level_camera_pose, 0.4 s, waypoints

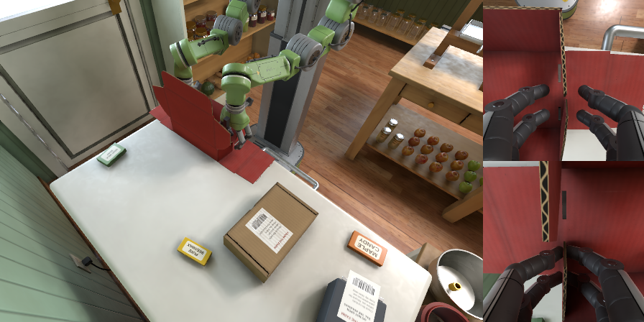R -197 704 696, -15 97 -19, 80 0 -60, 0, tips 18 -5 146, 18 8 146, -18 6 145, -18 -7 144. L 6 682 587, 0 100 0, 78 0 -62, 36, tips 18 26 147, 18 -26 147, -18 -26 147, -18 26 147. Base. Camera 1623, 4 81 59, 100 -5 0
R451676424485597481580500440000t500500500i500500500m500500500r500500500 L502670397500600500578500438036t500500500i500500500m500500500r500500500 B500500500

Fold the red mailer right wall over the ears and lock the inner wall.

R451679424487598483579500439000t500512493i500481490m500483493r500518492 L501671396500600500578500438021t500491500i500508500m500508500r500492500
